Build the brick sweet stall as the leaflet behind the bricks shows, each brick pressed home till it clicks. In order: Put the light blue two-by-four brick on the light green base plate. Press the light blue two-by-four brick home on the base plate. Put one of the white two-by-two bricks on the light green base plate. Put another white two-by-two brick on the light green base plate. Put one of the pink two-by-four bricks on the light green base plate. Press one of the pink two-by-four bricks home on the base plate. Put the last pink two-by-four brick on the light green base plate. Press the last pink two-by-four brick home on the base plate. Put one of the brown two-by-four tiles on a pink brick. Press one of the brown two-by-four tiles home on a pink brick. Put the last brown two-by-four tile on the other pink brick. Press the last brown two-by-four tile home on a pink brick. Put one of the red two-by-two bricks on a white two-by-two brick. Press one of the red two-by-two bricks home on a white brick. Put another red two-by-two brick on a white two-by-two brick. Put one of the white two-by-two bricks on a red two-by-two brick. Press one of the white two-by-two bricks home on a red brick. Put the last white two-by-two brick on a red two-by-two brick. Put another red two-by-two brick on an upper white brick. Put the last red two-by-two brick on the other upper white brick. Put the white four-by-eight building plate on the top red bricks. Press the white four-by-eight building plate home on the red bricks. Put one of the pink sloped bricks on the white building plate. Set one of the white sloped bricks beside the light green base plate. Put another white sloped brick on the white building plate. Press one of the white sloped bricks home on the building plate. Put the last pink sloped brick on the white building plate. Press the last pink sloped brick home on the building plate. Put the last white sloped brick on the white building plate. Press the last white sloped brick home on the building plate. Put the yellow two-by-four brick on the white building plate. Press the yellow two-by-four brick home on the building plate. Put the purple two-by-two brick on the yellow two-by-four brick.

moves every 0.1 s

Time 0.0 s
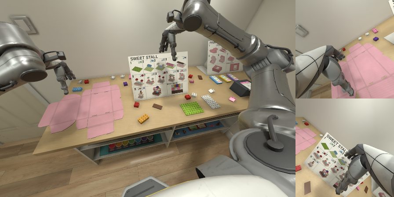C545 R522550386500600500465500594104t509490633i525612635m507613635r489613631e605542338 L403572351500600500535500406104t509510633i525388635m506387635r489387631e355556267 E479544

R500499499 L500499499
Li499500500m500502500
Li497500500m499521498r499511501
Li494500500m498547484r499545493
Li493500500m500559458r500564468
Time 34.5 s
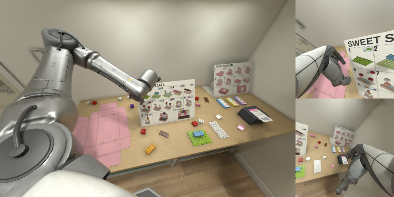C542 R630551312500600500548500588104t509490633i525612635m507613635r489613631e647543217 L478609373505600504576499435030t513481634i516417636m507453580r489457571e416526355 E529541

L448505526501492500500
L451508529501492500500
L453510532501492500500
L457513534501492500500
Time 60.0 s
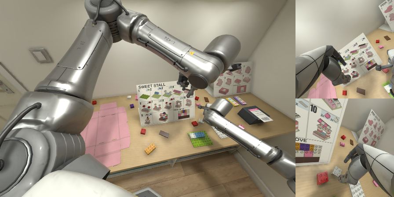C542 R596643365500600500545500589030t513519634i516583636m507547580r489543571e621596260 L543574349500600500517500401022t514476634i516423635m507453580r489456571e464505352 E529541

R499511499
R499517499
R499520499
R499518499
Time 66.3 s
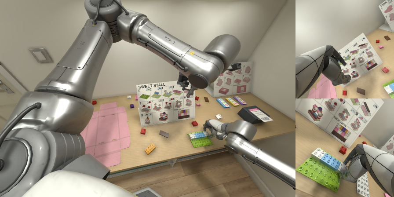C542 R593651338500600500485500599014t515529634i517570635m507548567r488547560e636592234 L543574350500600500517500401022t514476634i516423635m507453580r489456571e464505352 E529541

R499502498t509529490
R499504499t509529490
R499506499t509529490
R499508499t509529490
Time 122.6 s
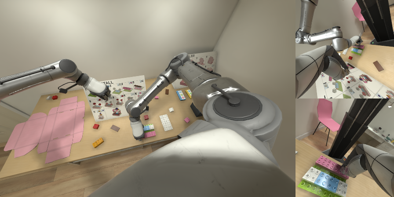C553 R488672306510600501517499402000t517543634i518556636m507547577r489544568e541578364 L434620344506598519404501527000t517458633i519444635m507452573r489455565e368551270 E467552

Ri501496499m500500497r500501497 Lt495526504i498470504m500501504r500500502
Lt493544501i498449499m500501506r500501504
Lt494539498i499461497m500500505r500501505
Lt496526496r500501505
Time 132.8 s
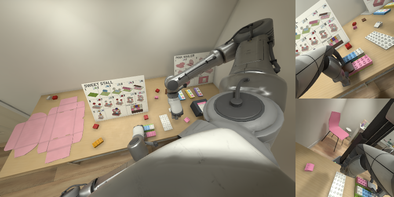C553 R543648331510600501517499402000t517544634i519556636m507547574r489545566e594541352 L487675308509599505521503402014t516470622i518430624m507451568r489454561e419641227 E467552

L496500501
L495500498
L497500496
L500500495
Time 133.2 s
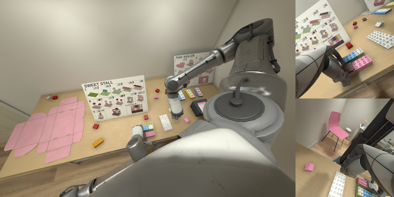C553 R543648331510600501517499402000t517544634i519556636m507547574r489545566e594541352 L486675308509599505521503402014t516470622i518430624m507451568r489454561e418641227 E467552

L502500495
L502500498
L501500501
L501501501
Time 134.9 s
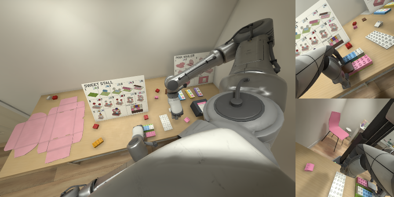C553 R543648331510600501517499402000t517544634i519556636m507547574r489545566e594541352 L487674308509599505521503402021t515475622i517423623m507452576r489457568e419641227 E467552

L498491499497500505500m500501505r500500503e504498512
L496491499495500508500m500501503r500500502e507497518
L497494499496500507500e506498514
L499497499498500503500m500500501e504499507
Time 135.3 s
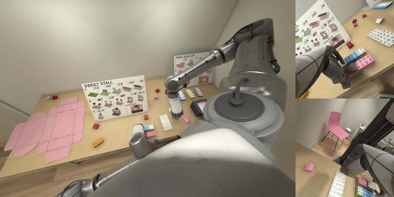C553 R543648331510600501517499402000t517544634i519556636m507547574r489545566e594541352 L485672307500600500521500402021t515475622i517423623m507453580r489457571e420641231 E467552

hold
Lt500498500i500501500
Lt501495500i501505500
hold
Lt501495500i501505500
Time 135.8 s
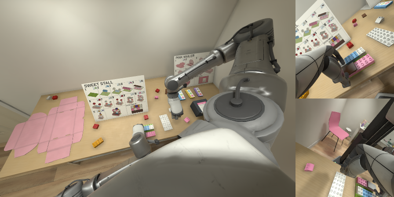C553 R543648331510600501517499402000t517544634i519556636m507547574r489545566e594541352 L485672307500600500521500402015t516472622i518427623m507453580r489457571e421641232 E467552

Lt501496500i500505500
Lt501496500
Lt501496500i500505500
Lt501496500i501505500
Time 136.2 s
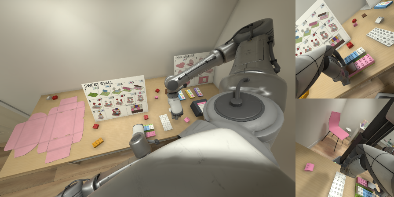C553 R543648331510600501517499402000t517544634i519556636m507547574r489545566e594541352 L485672307500600500521500402008t517467622i518431624m507453580r489457571e421641232 E467552

Lt501496500
Lt501496500i501505500
Lt500496500i500505500
Lt501496500i500505500
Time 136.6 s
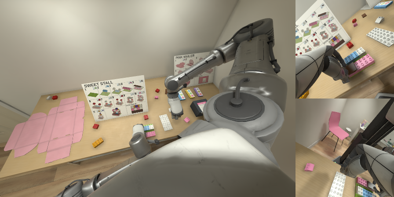C553 R543648331510600501517499402000t517544634i519556636m507547574r489545566e594541352 L485672307500600500521500402001t518462622i519437624m507453580r489457571e421641232 E467552

Lt500496500i500505500
Lt501496500i501505500
Lt501496501i501505500
Lt501496501
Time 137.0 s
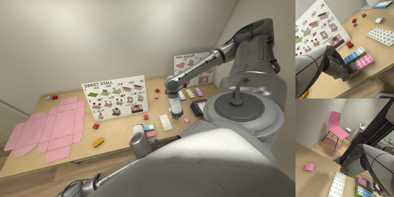C553 R543648331510600501517499402000t517544634i519556636m507547574r489545566e594541352 L485672307500600500521500402000t518457622i520443624m507453580r489457571e421641232 E467552

L500500499t500499500
L500503499t501495498i501506497m500500499r500500499
L499506499t500496498i500505497m500500497r500500497
L498509498i500504498m500500496
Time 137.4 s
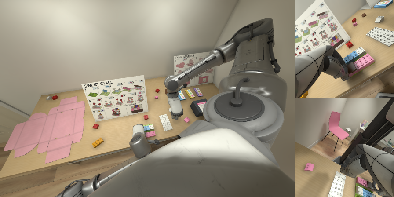C553 R543648331510600501517499402000t517544634i519556636m507547574r489545566e594541352 L485673307500600500521500402000t518456622i520444624m507453579r489457570e421641231 E467552

L498510497r500500497
L499511497m500500497r500499498
L499512496t501494498i501506498r500499498
L499511496t501491497i502508497m500500497r500499497
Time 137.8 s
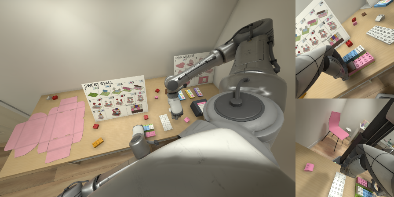C553 R543648331510600501517499402000t517544634i519556636m507547574r489545566e594541352 L485675308501600500521500402000t519456621i520445622m507453575r489456567e420641230 E467552

L499509497t501492498m500500497
L499509497t501492498i501508498m500500497r500499497
L499507498t501492498m500500497r500499497
L500501498t501492498m500500497
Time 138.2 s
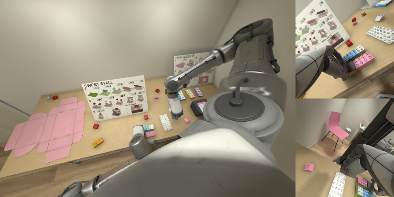C553 R543648331510600501517499402000t517544634i519556636m507547574r489545566e594541353 L485675308501600500521500402000t519456621i521445622m507453571r489455563e420641230 E467552

L501494499t501492498m500500497r500499497e501499506
L500493500t501492498m500499498
L500495500t501491497m500499498
Lt501491497m500499499
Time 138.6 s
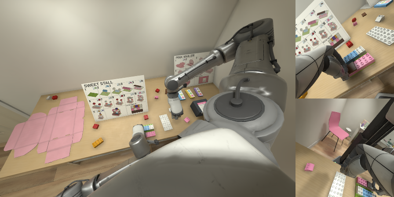C553 R543648331510600501517499402000t517544634i519556636m507547574r489545566e594541352 L485673307500600500521500402000t519456622i520445624m507452568r489454560e421641231 E467552

Lt501491497
Lt501492497
Lt501492497i501507496
Lt501493497r500500501
Lt501496498i501504498r500499500
Lt501498499i501502499m500500502r500501502
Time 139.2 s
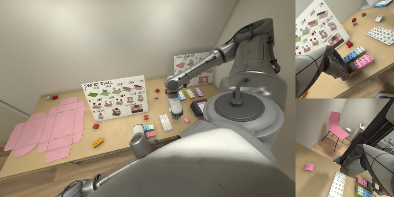C553 R543648331510600501517499402000t517544634i519556636m507547574r489545566e594541352 L485673307500600500521500402000t518456622i520445624m507452568r489453560e421641231 E467552

Ri501496499 Lm500501504r500501503
Rt500500499i500501500 Li500502498m500501504r500502504
Rt498487502i498516503m500500501 Li500502498m500501503
Rt495470504i497538503m500500503r500499502
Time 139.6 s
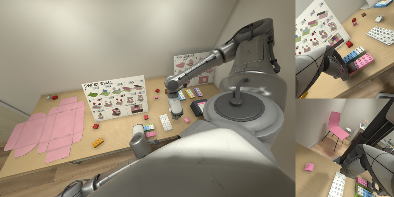C553 R543648331510600501517499402002t516538634i518565638m507547574r489545566e594541352 L485673307500600500521500402000t518457622i520444624m507453572r489455564e421641231 E467552

Rt493456501i498551498m500500505r500499504 Lm500500501r500500501
Rt493457497i499537496m500500505r500499505
Ri500523495
Lm500500501
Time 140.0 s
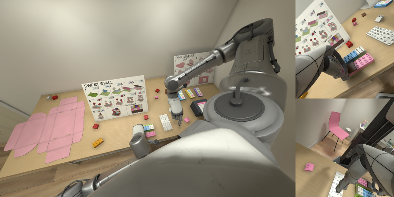C553 R543648331510600501517499402072t509491633i516612634m507547580r489543571e594541352 L485673307500600500521500402000t518457622i520444624m507453573r489455565e421641231 E467552

Ri500504499
hold
Ri500499500 Li501502499
Rt500502501
R500499499500502500500t501507501i500496501 L500494499t500498499
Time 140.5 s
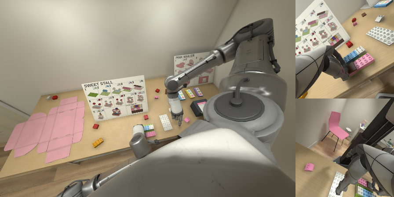C553 R543648331510600501517499402074t509490633i516612634m507547580r489543571e594541352 L485673307500600500521500402000t518457622i520444624m507453573r489455565e421641231 E467552

R500499499500505500500t502510501i500493501 L500486499
R500499500500509500500t502511500i500490501 L493481498500499500500
R500500500500512500500t501507500i500489500 L483481497500498500500
R499500502500515501500i500490500 L468485495500496500500e480496494
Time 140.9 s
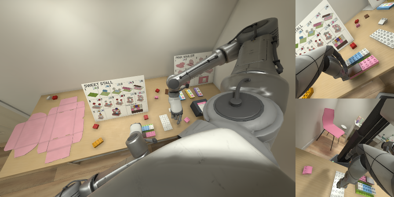C553 R543648331510600499503499400055t511502635i516600635m507547580r489543571e596540351 L481666307501600500523500403000t518457622i521444624m507453573r489455565e419640231 E467552

R498500503500517501500t501502499i500490497 L455491494500494500500e470494487
R498501505500519501500t501506500i500489494 L447495493500494500500e465493481
R498502507500519501500t502509496i500489490 L444496493500494500500e465492478
R499503510500519501500t502510493i500490491 L445496493500493501500e466490478
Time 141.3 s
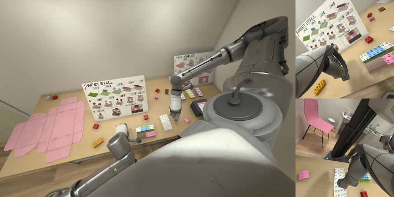C553 R542649334508600497477499403041t512509632i517585627m507547580r489543571e600539348 L460664305501600500531499405000t518457622i521444624m507453573r489455565e406638224 E467552

R498504512501519502500t503510490i500496495 L445496493500493501500e467488478
R498505514501519502500t502509491i500496498 L445496493500493501500e468486477
R497505516501519501500t501506498i500498499 L445496493500493500500e469485477
R496506520500519501500t500507502i501491497m500500498r500500498 L445495493500493500500e469483477
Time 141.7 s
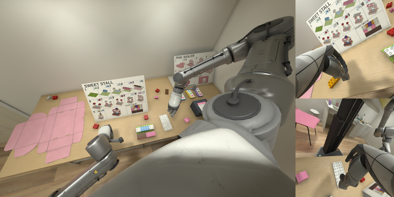C553 R541652341505600495451499413028t514519624i517580623m507547580r489543571e603538346 L437663302501600499541499409000t518457622i521444624m507453573r489455565e393632214 E467552

R495507523500519501500t500499500i500499500m499500500r500500501 L444496493500494501500
R495508527501519501500t500500497r500500501 L445496494500494501500
R495510530501519501500t500500497m500500501 L445496494500493500500
R494511533501519501500t500499500i500499500 L445495493501493500500e475478478
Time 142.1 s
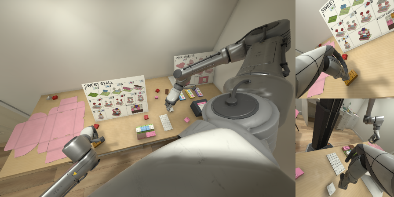C553 R539656353503600494429498429027t515520623i517579623m507547580r489543572e602540346 L414661300501600499549499413000t518457622i521444624m507453573r489455565e382625204 E467552

R494511535501519501500t500507500i501491498m500500498r500500498 L444495493501493501500e475476479
R495510537502519501500t500501499i500501500m500500501r501500500 L444496493500494501500e477476480
R496510538502519501500t500501499m500500501 L445496493500494500500e480477481
R498510538502519501500r500500501 L446496493500493500500e482478483
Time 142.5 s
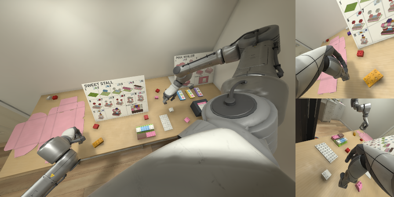C553 R537661368500600495413498451025t515522622i517579623m507547580r490543571e600545348 L391660298501600500556499417000t518457622i521444624m507453573r489455565e372615195 E467552

R500508538502519501500 L448496493500493501500e484478485
R502507539502519501500 L453496493500494501500
R503507540501519500500 L459496494501495501500
R505505542502519500500 L468497495501496500500
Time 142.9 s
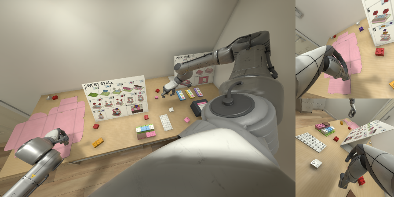C553 R538664383499600496404498473026t515521622i517580623m507547580r489543571e598549350 L375659296501600500562499422000t518457622i521444624m507453573r489455565e367607190 E467552

R506504542502519500500e499516500 L475498496500497500500
R508504542502519501500e500519499 L483498497
R509505540502518501500e498520500
R509505537502516500500e495518502
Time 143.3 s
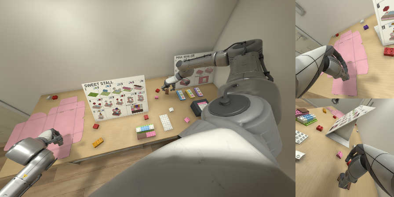C553 R541666403497600499400497502026t515521622i517580623m507547580r489543571e597556350 L367658295501600500564499423000t518457622i521444624m507453573r489455565e365604188 E467552

R508507532502514500500
R505510524502511500500
R503512516501507500500e493518501
R501509508501504499500e496515500
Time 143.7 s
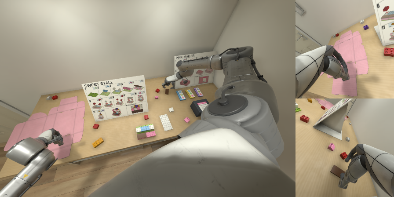C553 R544671413497600499401497516026t515521622i517580623m507547580r489543571e595563351 L367658295501600500564499424000t518457622i521444624m507453573r489455565e365604188 E467552

R501504502
hold
hold
hold
hold
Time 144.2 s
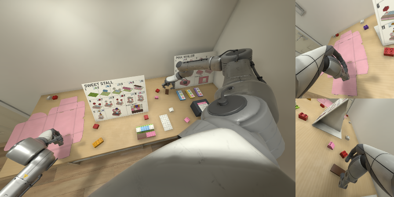C553 R544671413498600500402497517026t515521622i517580623m507547580r489543571e595565351 L367658295501600500564499424000t518457622i521444624m507453573r489455565e365604188 E467552

hold
L500500500i500501499
R499498498
hold
Li500502499
hold
R500500499
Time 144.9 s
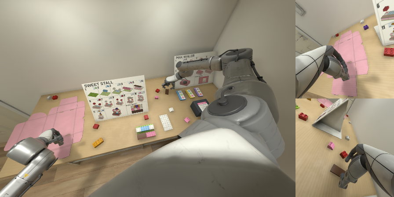C553 R543671413498600501401497517026t515521622i517580623m507547580r489543571e595564351 L367658295501600500564499424000t519457622i520443623m507453573r489455565e365604188 E467552

R500505499
R500511498
R500517498
R499519498500501501500
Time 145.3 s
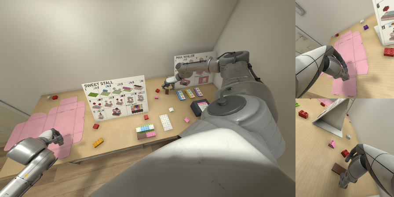C553 R543676413497600500401497517026t515521622i517580623m507547580r489543571e594568351 L367658295501600500564499424000t519457622i520443623m507453573r489455565e365604188 E467552

R500517498
R500512499
R500507499
R499504499
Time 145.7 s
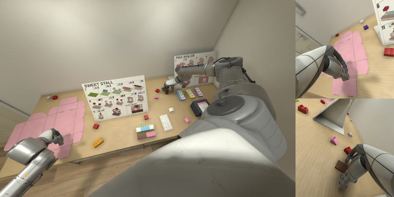C553 R543682413496600500402497518026t515521622i517580623m507547580r489543571e592574350 L367658295501600500564499424000t519457622i520443623m507453573r489455565e365604188 E467552

hold
hold
Rt500501500
Rt501504500i501496500
Rt501505500i501495500
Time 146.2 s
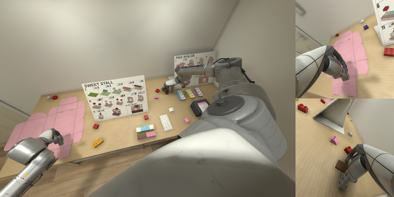C553 R543682413497600500402497518025t515522622i517579623m507547580r489543571e592574350 L367658295501600500564499424000t519457622i520443623m507453573r489455565e365604188 E467552

Rt501505500
Rt501505500i500495500
Rt501505500i500495500
Rt501505500
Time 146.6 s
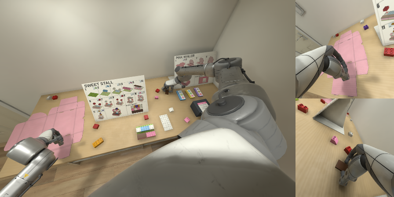C553 R543682413497600500402497518015t516529622i518573623m507547580r489543571e592574350 L367658295501600500564499424000t519457622i520443623m507453573r489455565e365604188 E467552

Rt501505500i501495500
Rt500502499i500498499
Rt500504498i501495498m500500498r500500498 Li500503499
Rt500504498m500500496r500500497
Rt501506499i501495499r500500497
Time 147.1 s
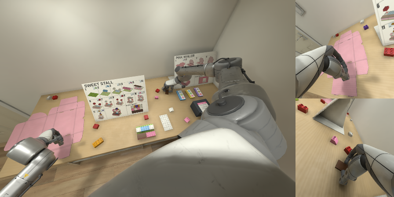C553 R543682413497600500402497518013t516530622i518571623m507547579r489543570e592574351 L367658295501600500564499424000t518457622i520444623m507453573r489455565e365604188 E467552

Ri501494499m500500497r500500497
Rt501507499i501493498m500500497r500500497
Rt501508498i501492497m500500497r500500497
hold
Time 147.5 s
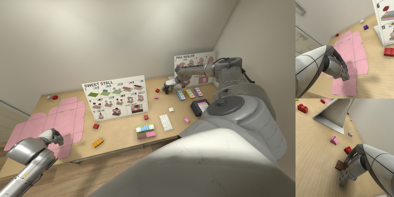C553 R543682413497600500402497518013t516530622i518571624m507547574r489543566e592574351 L367658295501600500564499424000t518457622i520444624m507453573r489455565e365604188 E467552

Rt501509498m500500497r500501497
hold
R500495498t501509498m500500497r500501497 Li501502499
R499487497500499500500t501509498m500500497r500501497
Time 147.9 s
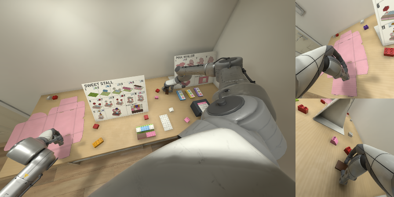C553 R543681412497600500402497518012t516531623i518571624m507547571r489545563e592574350 L367658295501600500564499424000t518457622i520444624m507453573r489455565e365604188 E467552

R497482492500495500500
R493483482500490500500t501509497m500501498r500501498e505485501
R490487473500486500500e505485500
R488490468500483500500
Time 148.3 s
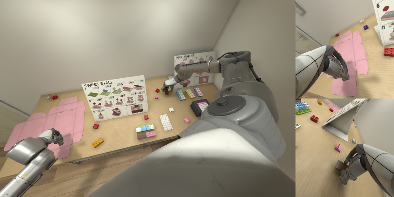C553 R540675405497600500400497503013t516531623i518571624m507548568r489546560e595567350 L367658295501600500564499424000t518457622i521444624m507453573r489455565e365604188 E467552

R487493466500482500500
R487495465500481500500
R486496465500481500500
R486496465499481500500
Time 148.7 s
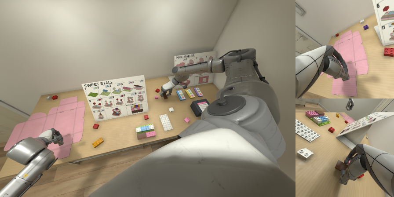C553 R534673391497600500403497476013t516531622i518571624m507548568r489546560e597564349 L367658295501600500564499424000t518457622i521444624m507453573r489455565e365604188 E467552

R486496465499481500500e496496503
R486495465500481500500
R486495465500481500500
R487496465499481500500
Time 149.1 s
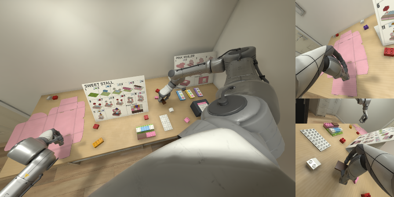C553 R529672377497600499413497451013t516531622i518571624m507548568r489546560e597563350 L367659295501600500564499424000t518457622i521444624m507453573r489455565e365604188 E467552

R487496465499481500500
R487496465500482500500
R486496465500481500500e493499505
R486495465499481500500e490499507
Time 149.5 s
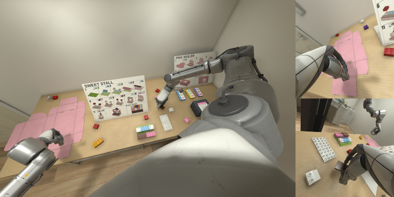C553 R523671363498600499430497429013t516531622i518571624m507548568r489546560e595562351 L367658295501600500564499424000t518457622i521444624m507453573r489455565e365604188 E467552

R486496465499481500500
R486496465500481500500
R486496464500481500500
R487495465500482499500
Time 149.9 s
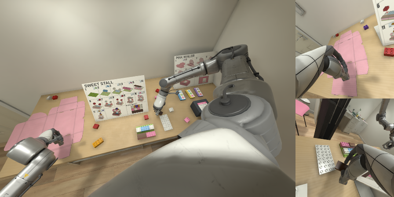C553 R518669348498600498451497413013t516531622i518571624m507548568r489546560e591563354 L367658295501600500564499424000t518457622i521444624m507453573r489455565e365604188 E467552

R487496465500482499500
R487496465500481500500e482506509
R486496465499481500500e479506510
R486496465499481500500 L500499499
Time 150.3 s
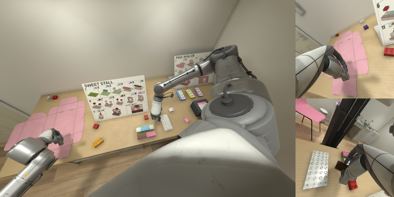C553 R512668335499600497476497403013t516531622i518571624m507548568r489546560e585565357 L367658295501600500564499424000t518457622i521444624m507453573r489455565e365604188 E467552

R486496465500481500500
R487496465500481500500
R488497465500482500500
R488499467499483500500
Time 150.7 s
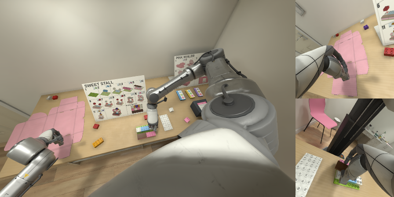C553 R507667320500600497503497400013t516531622i518571624m507548568r489546560e576570360 L368658295501600500564499424000t518457622i521444624m507453573r489455565e365604188 E467552

R489501470499485500500
R491503474500487500500
R494508482500490500500
R497513490
